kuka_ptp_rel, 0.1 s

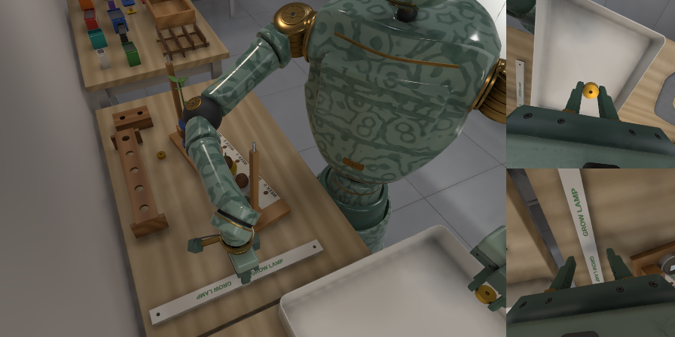R joints 78 22 -76 78 105 -111 -55, 552 -113 76, -1 0 -100, -56 -83 1, 58. L joints 103 63 -80 113 141 -126 68, 450 308 261, 0 0 -100, 46 89 0, 27. Torso joints 279. Base. Camera 824 99 821, -55 -35 -76, -53 85 -1

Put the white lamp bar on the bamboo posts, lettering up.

R: PTP_REL {A1 -0.13, A2 -0.33, A3 -0.03, A4 -0.52, A5 -0.31, A6 0.24, A7 -0.28}
L: PTP_REL {A1 -0.07, A2 0.04, A3 0.03, A4 -0.06, A5 -0.04, A6 0.03, A7 -0.12}
L: GRIP(18.9)
